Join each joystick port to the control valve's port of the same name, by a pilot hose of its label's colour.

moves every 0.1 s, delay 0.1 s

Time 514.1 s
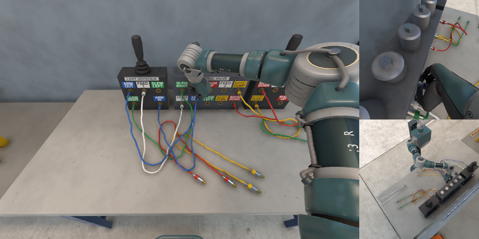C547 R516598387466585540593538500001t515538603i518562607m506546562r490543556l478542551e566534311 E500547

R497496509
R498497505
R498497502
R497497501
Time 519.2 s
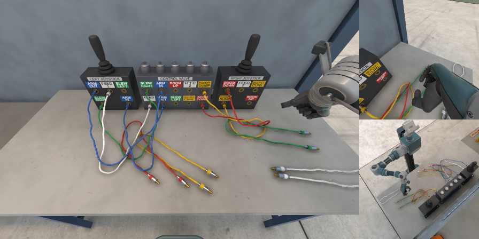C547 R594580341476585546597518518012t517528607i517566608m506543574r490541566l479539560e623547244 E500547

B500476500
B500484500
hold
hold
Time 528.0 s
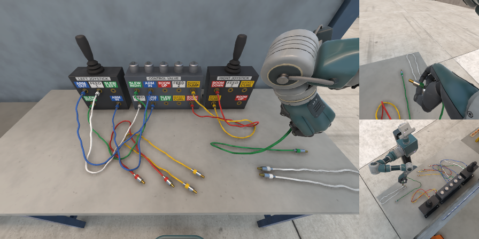C547 R575568315520587545575516436001t517536605i518559607m506545563r490543556l478542551e608514263 E500547

R467468506500488501500e483479505
R471472506500490501500
R477479504500492501500
R484486502500495501500
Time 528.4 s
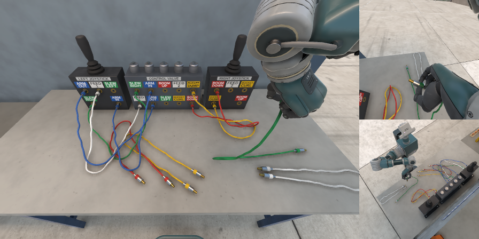C547 R561555319511587548585517450001t517536605i518559607m506545563r490543556l478542551e600504265 E500547

R492492501500497500500
hold
hold
hold
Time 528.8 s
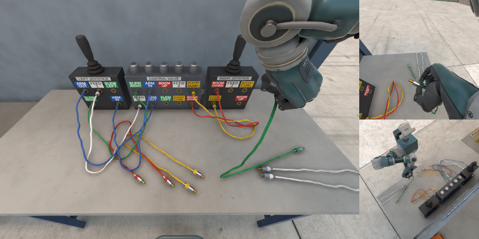C547 R557551320508587548587517454001t517536605i518559607m506545563r490543556l478542551e598502266 E500547

hold
hold
R498497500
R497494501500499500500
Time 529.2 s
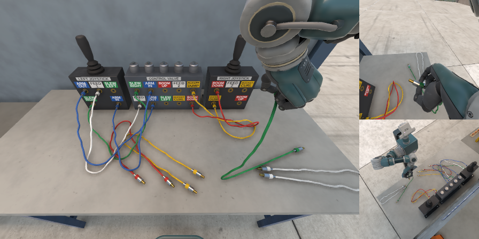C547 R557551319508587548587517454001t517536605i518559607m506545563r490543556l478542551e598502266 E500547

R494490503500497500500
R493486506501496500500
R491481509501495500500
R489477511500494500500e489487496
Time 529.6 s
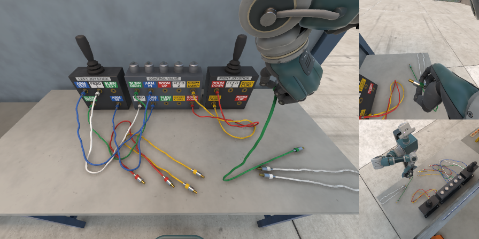C547 R555547321506587549589517458001t517536605i518559607m506545563r490543556l478542551e597501267 E500547

R487473514500493500500e484481493
R485470515500492500500e485484496
R486471514500492500500e488490501
R488475513501493500500
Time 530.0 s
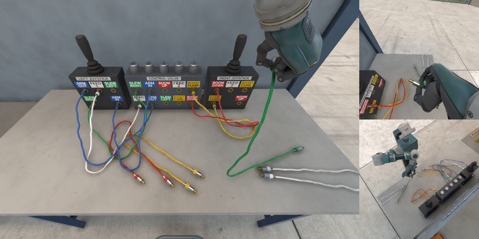C547 R550536327501587549593518467001t517536605i518559607m506545563r490543556l478542551e591494265 E500547

R492482509501494500500
R494488505
hold
hold
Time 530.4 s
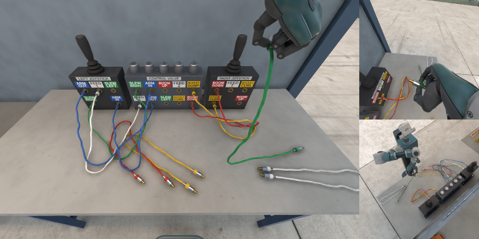C547 R547528332497587549595518474001t517536605i518559607m506545563r490543556l478542551e588492266 E500547

hold
R499499499500499500500
hold
R499499499500500500500
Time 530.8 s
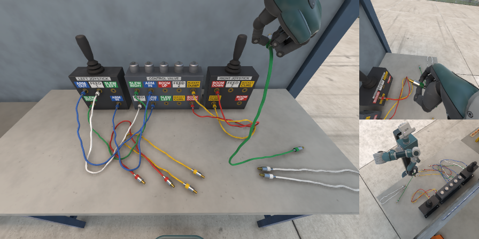C547 R547528332497587549595518475001t517536605i518559607m506545563r490543556l478542551e587492266 E500547

Rt503524483i506473479r500501500 B500506500
R498500498 B500518500
B500533500
B500547500
